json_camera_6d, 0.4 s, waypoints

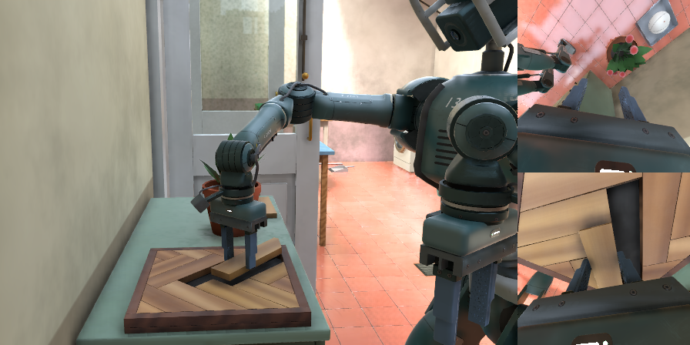R -38 172 1001, 3 97 23, -76 -13 63, 48. L 219 160 535, 0 98 20, -78 12 -61, 58. Base. Camera 433, 0 -98 -20
{"right": {"position": [-0.038, 0.172, 1.001], "rotation": [-0.646, 0.194, -0.738, -0.763, -0.129, 0.633], "gripper": 0.048}, "left": {"position": [0.219, 0.160, 0.535], "rotation": [0.624, 0.163, -0.764, -0.782, 0.124, -0.611], "gripper": 0.058}, "base": [0.000, 0.000, 0.000]}

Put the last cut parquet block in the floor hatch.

{"right": {"position": [-0.035, 0.176, 1.007], "rotation": [-0.643, 0.197, -0.740, -0.765, -0.128, 0.631], "gripper": 0.038}, "left": {"position": [0.218, 0.160, 0.535], "rotation": [0.624, 0.163, -0.764, -0.782, 0.124, -0.611], "gripper": 0.058}, "base": [0.000, 0.000, 0.000]}
